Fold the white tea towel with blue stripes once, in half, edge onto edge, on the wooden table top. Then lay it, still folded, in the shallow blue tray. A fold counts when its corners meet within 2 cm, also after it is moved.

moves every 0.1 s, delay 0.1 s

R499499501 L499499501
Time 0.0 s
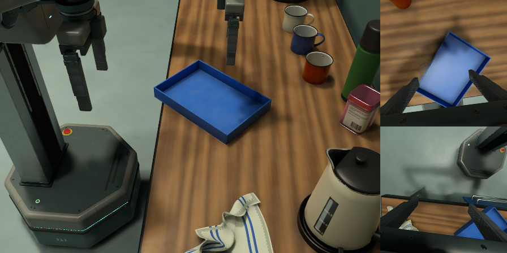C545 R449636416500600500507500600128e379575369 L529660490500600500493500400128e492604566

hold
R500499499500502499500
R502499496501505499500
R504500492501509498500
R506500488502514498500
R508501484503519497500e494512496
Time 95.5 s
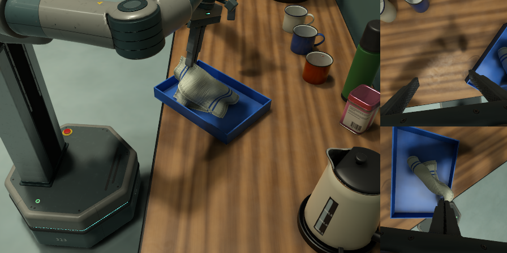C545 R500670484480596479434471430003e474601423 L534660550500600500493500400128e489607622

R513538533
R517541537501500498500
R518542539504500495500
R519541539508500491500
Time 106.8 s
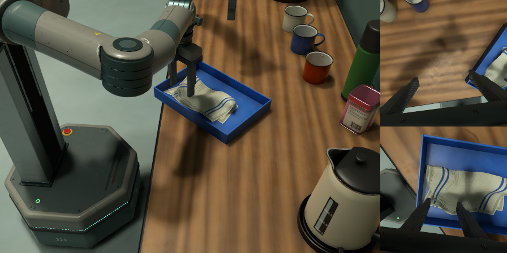C545 R493698491500600500572500431070e469617411 L534660551500600500493500400128e489606622

R501473503
R504463504
R506459504
R505469503
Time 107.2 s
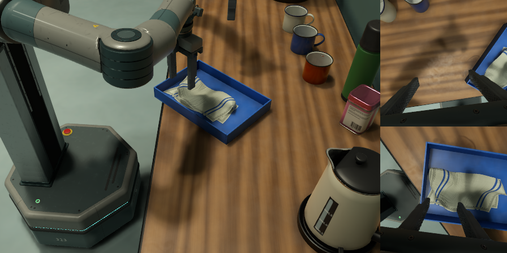C545 R494690492500600500572500431070e469612412 L534660550500600500493500400128e489606622

R503481502
hold
hold
hold
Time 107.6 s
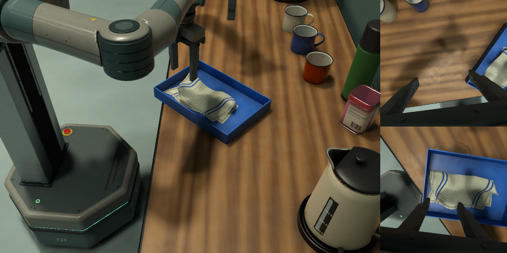C545 R495684493500600500572500431070e469607412 L534660550500600500493500400128e489606622

hold
R502499497500495499460
R505500494500490498460
R509500490500484498460
R512500487500480497470
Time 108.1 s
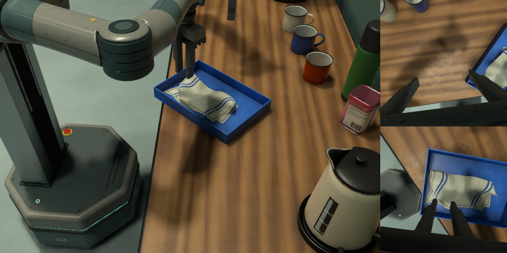C545 R496683492500600500574500433034e469607412 L534660551500600500493500400128e489606622

R514499485500478497500
R515499485500477497500
R515499485500476497500
R514499485500476497500
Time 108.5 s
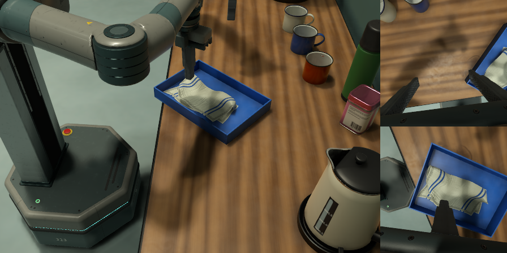C545 R500684488503600501588498453000e467608409 L534660550500600500493500400128e489606622

R514499485500476497500
R515499485500476497500e493499491
R515499486500476497500
R515499485500476497500
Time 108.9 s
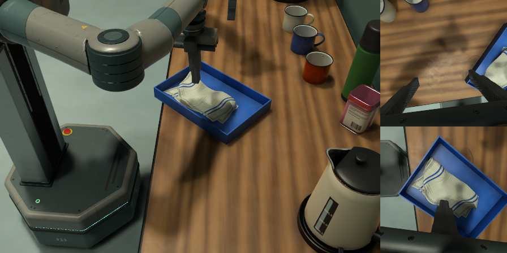C545 R505684484505600502597495475000e465609405 L534660550500600500493500400128e489607622

R514498486500476497500
R514499485500476497500
R514499486500476497500
R515499485500476497500
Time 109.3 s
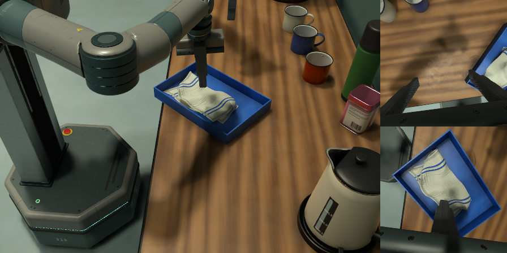C545 R510684478508600504600492505000e462609402 L534660550500600500493500400128e489607622

R515499486500476497500
R514499486500476497500
R514499486500476497500
R514499485500476497500
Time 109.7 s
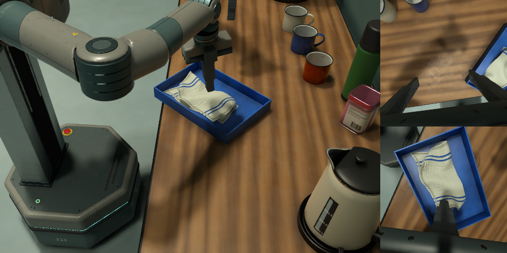C545 R515684474509599507594489531000e460610400 L534660550500600500493500400128e489607622

R514499485500476497500
R514501486500476497500
R514507486500476497500e497507496
R513516486500476497500e498511497
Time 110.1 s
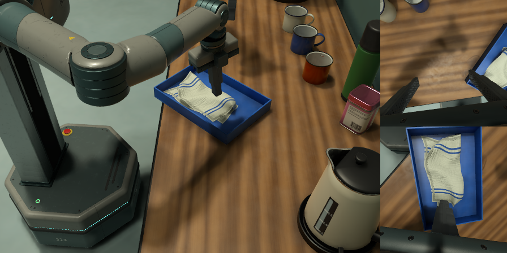C545 R520684469510599510582486555000e458611398 L534660550500600500493500400128e489607622

R512528487500478497500e500514499
R511538488500480497500
R509536491500484498500
R507530493500488498500
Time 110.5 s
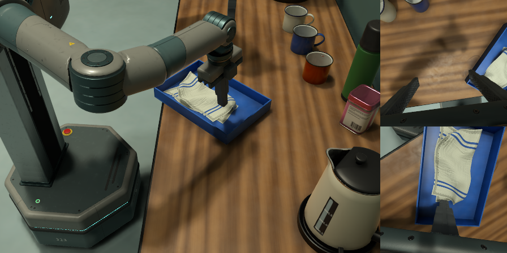C545 R525691465510599513566484574000e457615397 L533660550500600500493500400128e489607622

R503524496
R501520499
R499517500
R500513501500500500510
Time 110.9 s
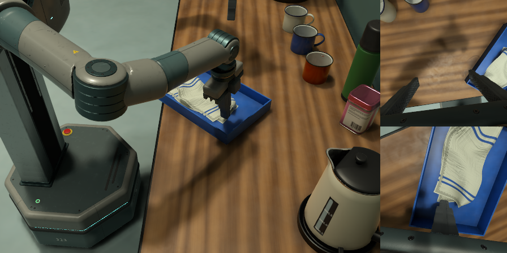C545 R527701463510599514557483580000e457620397 L534660550500600500493500400128e489607622

R501507503502500499508
R503502505504500497510
R504497507507500495500
R504496507509500493515
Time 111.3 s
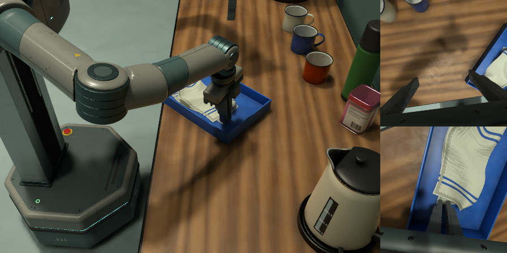C545 R527704463510598515557482580009e457622397 L534660550500600500493500400128e489607622

R505495509509500493500
R506496509507500495518
R507496511502500498500
R507499512498500502520
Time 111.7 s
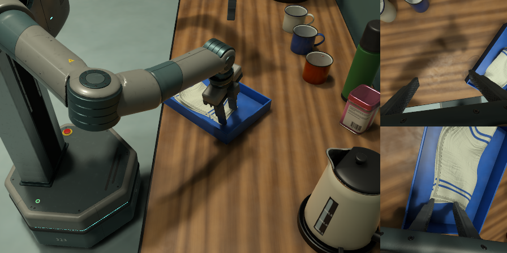C545 R529702466517595524555470578052e454624394 L533660550500600500493500400128e489607622

R508500514493500505500
R507503513490500507515
R507503513491500506500
R505503510493500505507
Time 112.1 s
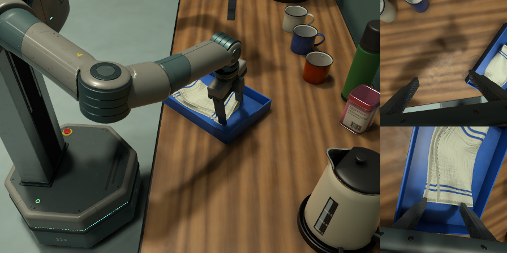C545 R532701469513597519556477579086e460622400 L534660550500600500493500400128e489607621

R503502507495500503500
hold
R500500502
hold
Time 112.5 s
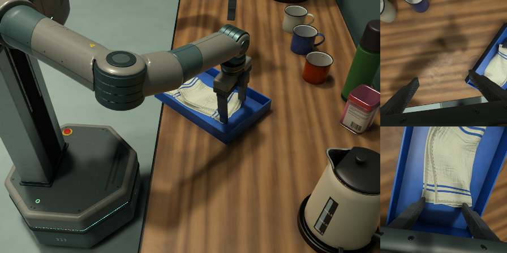C545 R533702472508599512557485581094e465621406 L534660550500600500493500400128e489607622

hold
R500499500502500499500
R501498498503500498500
R503497495504500497500
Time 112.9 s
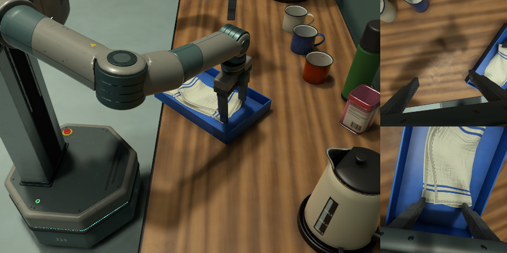C545 R533702472509599513557485581093e466621407 L534660550500600500493500400128e489607622

R505497492504500497500
R507498490503500497500
R508499489
R507499490
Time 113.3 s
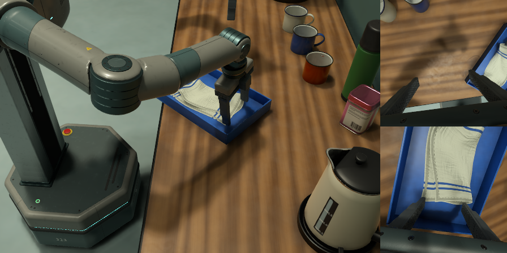C545 R535702469511598517557480580093e463622404 L534660550500600500493500400128e489607622

R505499492
R503496495499500500500
R501492497498500501487
R501486499494500504500
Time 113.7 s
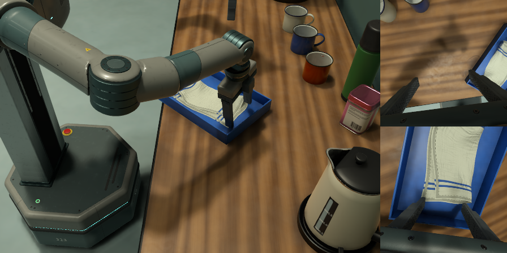C545 R537701467511598516557480580093e463622403 L534660550500600500493500400128e489607622

R500481500491501507476
R501481500490504508500
R501483500491508507500
R502486500492511506500
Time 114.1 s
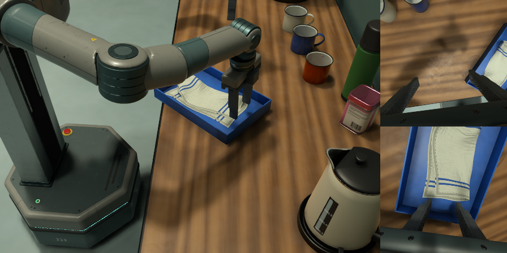C545 R537697467506599509558489580061e467618408 L534660550500600500493500400128e489607622

R502488500493511505500
R501492500495508504500
R500495500
hold
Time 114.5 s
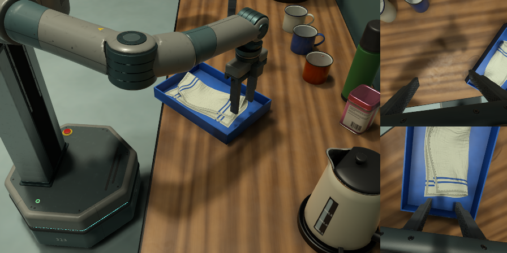C545 R538693467500600500568500573061e471615414 L534660550500600500493500400128e489607622

R499498500500501500500
R499499500
hold
R499504502500501500481
R498511505499504500500
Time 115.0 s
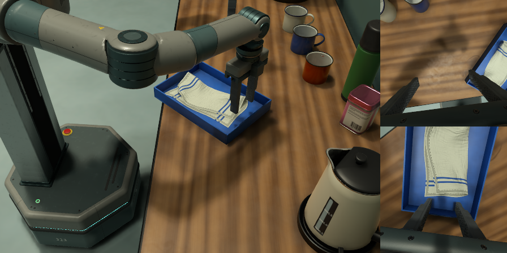C545 R538693466499600500569500573061e471615415 L534660550500600500493500400128e489607622

R497519507498507501500e507507512
R496523509498508502500
R496522509498508502500
R496519507499507501500
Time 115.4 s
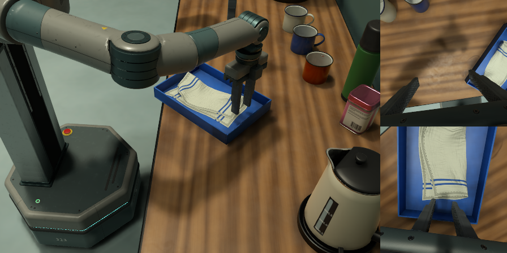C545 R538697468499600499572502569042e472616417 L534660550500600500493500400128e489607622

R497514505
R498510503
R499507501500501500500
hold
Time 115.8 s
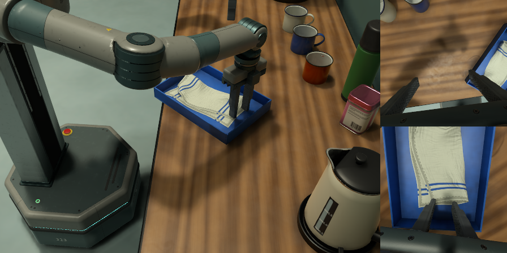C545 R537703470497600498577504564042e473619419 L534660550500600500493500400128e489607622

hold
R499500500
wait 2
R498500498499496500503
R497500496499493500512
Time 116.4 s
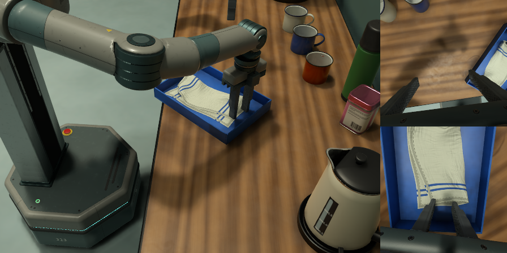C545 R537704470497600498577503564042e474619419 L534660550500600500493500400128e489607622

R496500494500491500500
R496501493500490500508
R495501493500491500500
R495500494500492500508
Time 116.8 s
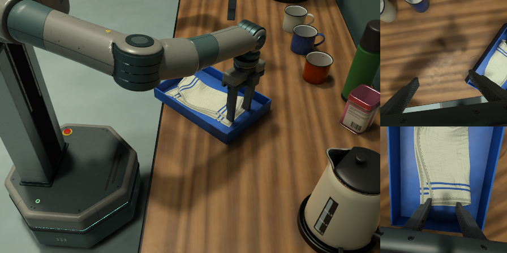C545 R537704469498600498572503570062e473619418 L534660551500600500493500400128e489607622

R495500494500493500500
R496500494500494500505
R497500495
R497500497500497500500
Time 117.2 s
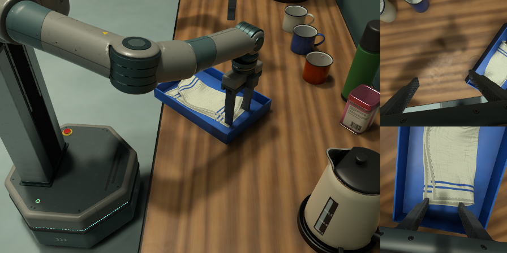C545 R536704467498600498566503575075e471619416 L534660550500600500493500400128e489607622

R498500499
hold
hold
hold
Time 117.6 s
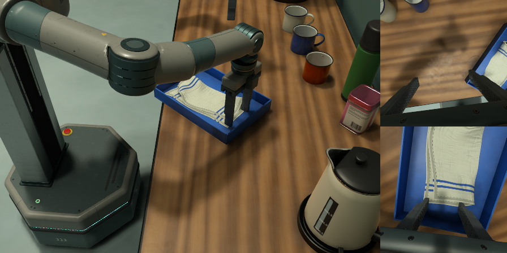C545 R536704466499600498564502577075e471619415 L534660550500600500493500400128e489607622

R498496500500501500497
R498493500500502500487
R499491503500507500500
R500491507499512500491
R500494509499517501500
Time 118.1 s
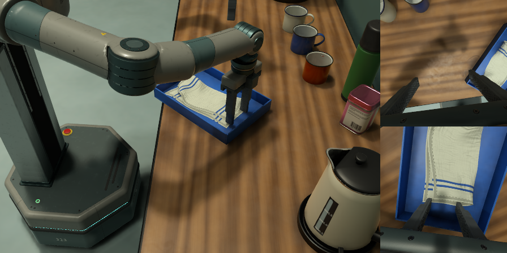C545 R535703466499600499566502575062e471619415 L534660550500600500493500400128e489607622

R500497510499520501495
R500501509500520500500
R500505507501518499500
R500507504501512499500
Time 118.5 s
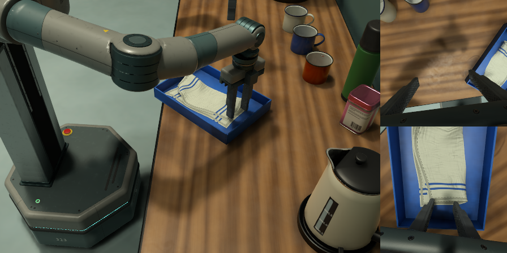C545 R536702469497600498579503561048e472618417 L534660551500600500493500400128e489607622

R499508502500505499503
R499506499500498500500
R498503497500492500506
R497502495500489500500
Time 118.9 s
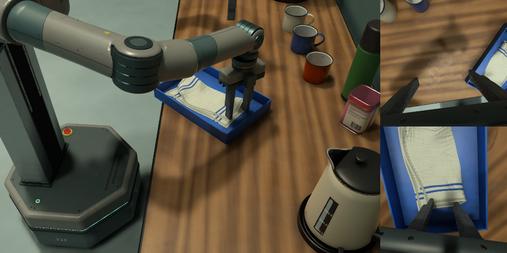C545 R536704470498600499585502553051e472620417 L534660550500600500493500400128e489606622

R497502494500488500506
R497502494500488500500
R497502493500489500507
R497502493500490500500
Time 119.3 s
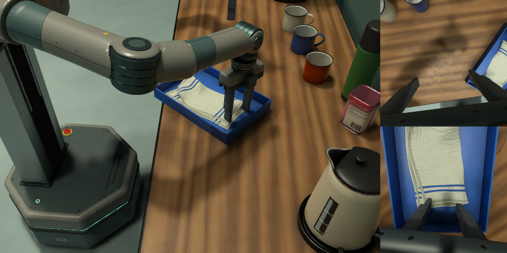C545 R536704469498600499578502563062e472620416 L533660551500600500493500400128e489607622

R497502494500491500504
R497501495500493500500
hold
hold
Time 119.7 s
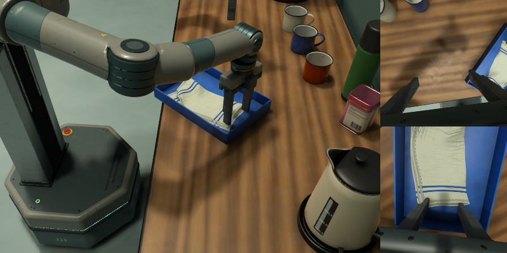C545 R535704467499600499571502570073e471620415 L534660551500600500493500400128e489607622

hold
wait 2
R499502499499500500500
R500502500499502500500
R502502500499503500500
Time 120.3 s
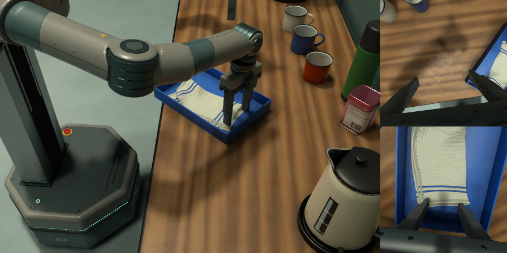C545 R535704467498600499570502571073e471620414 L533660550500600500493500400128e489607622

R505502500499505500500
R506502500500506500500
R507502500500507500500
R507502500500508500500
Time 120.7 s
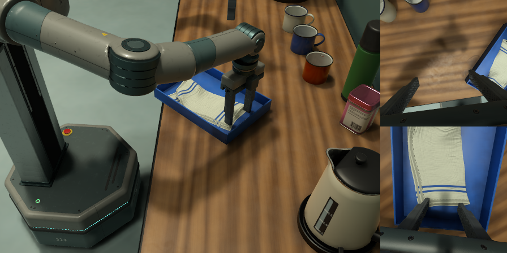C545 R537704467498600499574502567073e471620416 L533660550500600500493500400128e489607622

R507502500499507500500
R506502500499506500500
R505502500499505500500
hold
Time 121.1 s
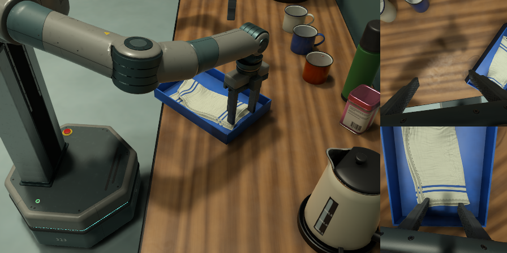C545 R539704467498600499579502561073e472620418 L533660551500600500493500400128e489607622

hold
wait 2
R499498500
R499493500
R495485503500502500500
